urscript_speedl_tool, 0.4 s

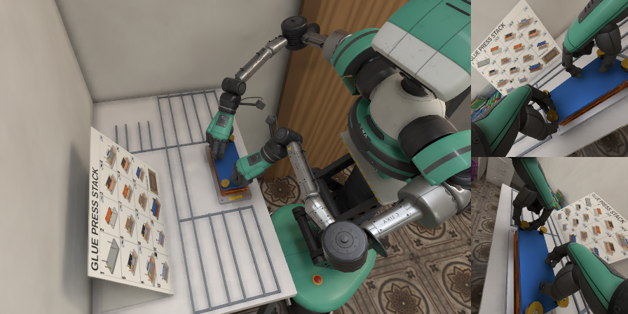R 10 873 714, -3 99 -10, -35 -11 -93, 37, tips 15 21 125, 24 73 125, 6 73 125, -10 40 66, -21 39 60. L 85 868 597, -1 100 1, 97 1 25, 20, tips 15 -28 124, 24 -63 126, 6 -63 126, -10 -40 66, -21 -39 59. Base. Camera 948, 5 78 62, 100 -6 0

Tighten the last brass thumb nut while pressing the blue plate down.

speedl(in_tool([0.000, 0.000, 0.000, 0.00, 0.00, 0.00]), a=5) # right
rq_move(163) # right
set_thumb([0.005, -0.001, -0.003]) # right
set_index([0.000, 0.000, 0.000]) # right
set_middle([0.000, 0.000, 0.000]) # right
set_ring([0.000, 0.000, 0.000]) # right
set_little([0.000, 0.000, 0.000]) # right
speedl(in_tool([0.002, -0.001, 0.000, 0.00, 0.00, 0.26]), a=5) # left
rq_move(252) # left
set_thumb([0.010, -0.075, -0.038]) # left
set_index([-0.007, 0.038, -0.017]) # left
set_middle([-0.002, 0.038, -0.021]) # left
set_ring([0.000, 0.001, -0.008]) # left
set_little([0.002, 0.000, -0.008]) # left
set_base([0.000, 0.000, 0.000])
